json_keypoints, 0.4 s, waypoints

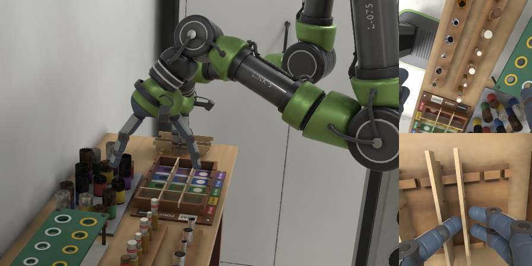R 398 -396 37, 0 9 -100, 2 100 9, 8, tips 0 -13 145, 12 13 147, -12 13 146. L 360 161 223, 0 0 -100, 96 26 0, 126, tips 0 75 145, 12 -74 147, -12 -74 147. Base. Camera 160 1186 675, 11 -93 -36, -99 -14 5
{"right": {"points": [397.9, -406.2, 156.5, 397.5, -410.1, 35.7, 398.0, -381.9, 38.1], "thumb": [0.0, -12.8, 145.0], "index": [11.5, 12.7, 146.5], "middle": [-11.5, 12.5, 146.2]}, "left": {"points": [360.6, 161.4, 342.6, 430.6, 180.6, 222.3, 289.6, 142.2, 222.9], "thumb": [0.0, 75.2, 145.4], "index": [11.5, -74.1, 146.5], "middle": [-11.5, -74.1, 146.5]}, "base": [0.0, 0.0, 0.000]}

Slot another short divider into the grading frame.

{"right": {"points": [398.0, -406.9, 155.5, 397.6, -406.4, 35.1, 397.9, -386.4, 36.8], "thumb": [0.0, -8.8, 145.0], "index": [11.5, 7.7, 146.5], "middle": [-11.5, 8.5, 146.2]}, "left": {"points": [360.7, 161.1, 342.6, 430.7, 180.4, 222.3, 289.7, 142.0, 222.9]}}
